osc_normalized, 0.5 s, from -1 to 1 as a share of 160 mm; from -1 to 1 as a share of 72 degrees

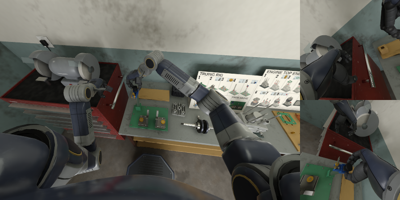R 502 143 271, 0 -1 -100, 31 95 -1, 32, tips 15 23 124, 23 70 125, 6 70 125, -10 41 63, -22 40 58. L 464 332 257, 21 8 -97, -94 -25 -23, 56, tips 15 -12 125, 24 -82 125, 7 -83 125, -10 -40 66, -22 -39 59. Base. Camera 105 8 731, 56 6 -82, 11 -99 0

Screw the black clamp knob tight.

[0.003, 0.004, 0.000, 0.000, 0.001, 0.562, 0.52, 0.001, 0.024, 0.000, -0.001, -0.026, -0.002, 0.000, -0.030, 0.002, 0.000, -0.006, 0.014, 0.002, -0.006, 0.006, 0.001, 0.002, -0.001, 0.000, 0.000, 0.000, -0.17, 0.000, 0.000, 0.000, 0.000, 0.000, 0.000, 0.000, 0.000, 0.000, 0.000, 0.000, 0.000, 0.000, 0.000, 0.000, 0.000, 0.000, 0.000]
